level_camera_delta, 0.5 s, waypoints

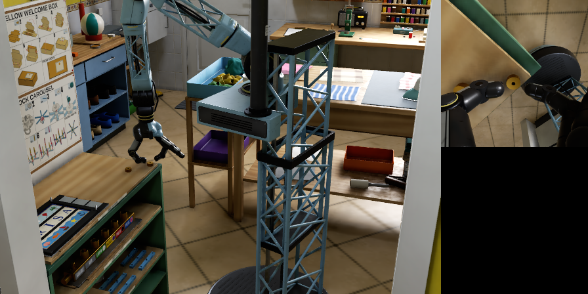R -293 946 2054, 3 100 1, 94 -3 35, 31, tips 0 -28 158, 30 125 157, 0 26 160, -30 125 157. Base. Camera 978, 0 40 92, 100 1 0

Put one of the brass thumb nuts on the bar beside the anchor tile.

R500517499500500500501t500500500i500500500m500500500r500499500 B500500500
